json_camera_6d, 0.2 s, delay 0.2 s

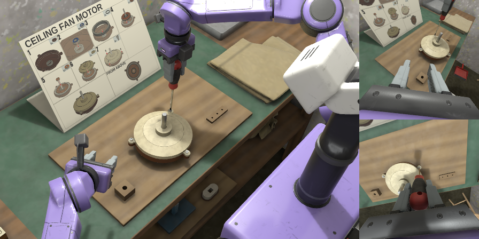R -15 -130 1281, -6 67 74, 72 -49 50, 33. L -182 97 1087, 15 -24 96, 97 21 -9, 42. Base. Camera 1924, 8 -65 -75
{"right": {"position": [-0.015, -0.130, 1.281], "rotation": [-0.693, -0.563, 0.449, 0.718, -0.486, 0.498], "gripper": 0.033}, "left": {"position": [-0.182, 0.097, 1.087], "rotation": [0.181, -0.948, -0.262, 0.973, 0.212, -0.095], "gripper": 0.042}, "base": [0.000, 0.000, 0.000]}

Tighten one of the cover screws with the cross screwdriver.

{"right": {"position": [-0.015, -0.128, 1.284], "rotation": [0.346, -0.668, 0.659, 0.934, 0.315, -0.172], "gripper": 0.000}, "left": {"position": [-0.183, 0.097, 1.087], "rotation": [0.180, -0.948, -0.262, 0.973, 0.211, -0.095], "gripper": 0.042}, "base": [0.000, 0.000, 0.000]}
